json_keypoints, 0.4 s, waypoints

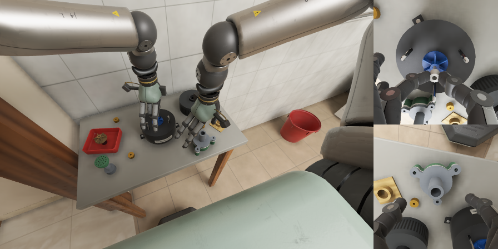R 404 -191 120, 0 -1 -100, -31 95 -1, 85, tips 0 -52 145, 23 103 129, 0 50 146, -23 102 129. L 533 -41 124, -3 1 -100, 86 -50 -3, 8, tips 0 12 144, 23 -77 145, 0 -14 146, -23 -78 145. Base. Camera 125 -26 557, 57 -20 -79, -33 -94 0
{"right": {"points": [403.7, -190.2, 240.0, 420.1, -241.0, 120.5, 387.9, -141.4, 119.6], "thumb": [0.0, -52.1, 145.0], "index": [23.0, 102.6, 129.1], "middle": [0.0, 50.4, 146.4], "ring": [-23.0, 102.4, 129.0]}, "left": {"points": [536.1, -41.7, 243.6, 544.9, -47.7, 123.3, 521.0, -33.7, 124.0], "thumb": [0.0, 11.8, 144.5], "index": [23.0, -77.4, 144.9], "middle": [0.0, -13.6, 146.1], "ring": [-23.0, -77.8, 145.2]}, "base": [0.0, 0.0, 0.000]}

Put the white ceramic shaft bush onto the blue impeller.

{"right": {"points": [403.6, -190.1, 240.1, 420.0, -241.3, 120.6, 387.6, -141.0, 119.7], "thumb": [0.0, -52.1, 144.9], "index": [23.0, 102.5, 129.1], "middle": [0.0, 50.2, 146.3], "ring": [-23.0, 102.5, 128.9]}, "left": {"points": [536.6, -42.2, 237.7, 541.9, -46.1, 117.5, 524.7, -36.0, 118.1], "thumb": [0.0, -4.2, 137.0], "index": [23.0, -77.1, 145.1], "middle": [0.0, 12.8, 132.6], "ring": [-23.0, -77.7, 145.3]}}
